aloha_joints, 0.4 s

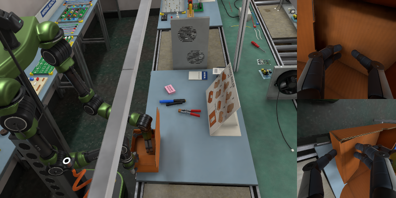R joints -15 -3 105 -14 -97 -78, 460 -86 69, 11 46 -88, -9 89 46, 42, tips 0 -32 145, 12 29 147, -12 25 145. L joints -20 14 79 -16 -101 -60, 523 43 27, 8 -36 -93, -18 91 -37, 23, tips 0 21 146, 12 -20 147, -12 -20 147. Torso joints 713. Base. Camera 751 -873 1342, -14 71 -69, 99 10 -11
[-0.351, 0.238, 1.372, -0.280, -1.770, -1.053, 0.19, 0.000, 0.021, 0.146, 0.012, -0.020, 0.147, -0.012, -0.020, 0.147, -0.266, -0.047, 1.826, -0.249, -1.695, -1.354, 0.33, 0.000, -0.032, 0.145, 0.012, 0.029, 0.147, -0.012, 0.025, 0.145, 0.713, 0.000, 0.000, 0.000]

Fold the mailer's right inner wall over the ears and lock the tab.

[-0.346, 0.237, 1.344, -0.270, -1.740, -1.050, 0.34, 0.000, 0.041, 0.150, 0.012, -0.019, 0.147, -0.012, -0.020, 0.147, -0.325, -0.024, 1.760, -0.370, -1.705, -1.301, 0.27, 0.000, -0.029, 0.145, 0.012, 0.023, 0.145, -0.012, 0.022, 0.145, 0.712, 0.000, 0.000, 0.000]
